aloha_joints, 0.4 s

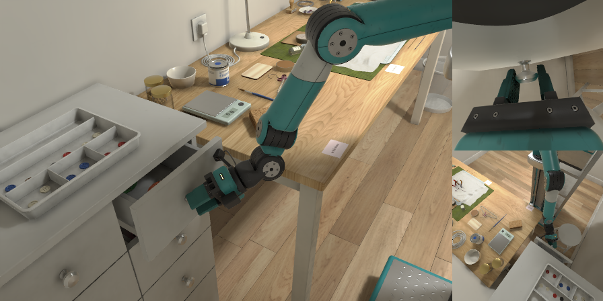R joints -41 90 72 -13 -47 58, 689 363 -1, 58 71 -41, 0 -50 -87, 34. Torso joints 743. Camera 224 842 640, 49 -64 -60, -81 -58 -5
[-0.720, 1.565, 1.261, -0.225, -0.820, 1.013, 0.36, 0.743]

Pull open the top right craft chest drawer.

[-0.909, 1.498, 1.542, 0.030, -1.044, 1.280, 0.00, 0.743]
